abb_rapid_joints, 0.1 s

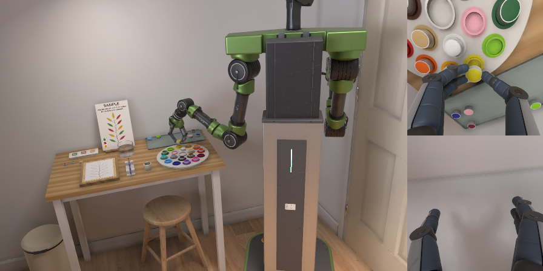R joints 0 15 138 0 -110 0, 618 -221 1156, 99 0 -13, 13 0 99, 126, tips 0 -75 146, 12 74 147, -12 74 147. L joints 65 5 114 -10 -80 -166, 260 641 855, 1 0 -100, 16 99 0, 21, tips 0 19 144, 12 -19 146, -12 -20 146. Torso joints 576. Base. Camera -1658 30 1746, 89 21 -40, 20 -98 -7
T_ROB_R: MoveAbsJ [0.1,15.3,137.9,0.1,-110.3,0.1], vmax, fine, tool0;
T_ROB_R: g_MoveTo 126.1;
T_ROB_R: Set_thumb [0.0,-75.0,145.5];
T_ROB_R: Set_index [11.5,73.7,146.7];
T_ROB_R: Set_middle [-11.5,73.7,146.7];
T_ROB_L: MoveAbsJ [64.7,4.9,114.0,-10.0,-80.1,-165.6], vmax, fine, tool0;
T_ROB_L: g_MoveTo 21.5;
T_ROB_L: Set_thumb [0.0,19.1,144.2];
T_ROB_L: Set_index [11.5,-19.2,145.8];
T_ROB_L: Set_middle [-11.5,-19.8,146.1];
Set_torso [575.6];
Set_base [0.0,0.0,0.0];

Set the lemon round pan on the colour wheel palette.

T_ROB_R: Set_thumb [0.0,-74.8,145.6];
T_ROB_R: Set_index [11.5,73.6,146.8];
T_ROB_R: Set_middle [-11.5,73.6,146.8];
T_ROB_L: MoveAbsJ [65.2,4.2,113.5,-10.0,-78.9,-165.5], vmax, fine, tool0;
T_ROB_L: g_MoveTo 6.8;
T_ROB_L: Set_thumb [0.0,9.1,140.6];
T_ROB_L: Set_index [11.5,-12.0,143.5];
T_ROB_L: Set_middle [-11.5,-10.0,143.1];
Set_base [0.2,0.1,0.0];
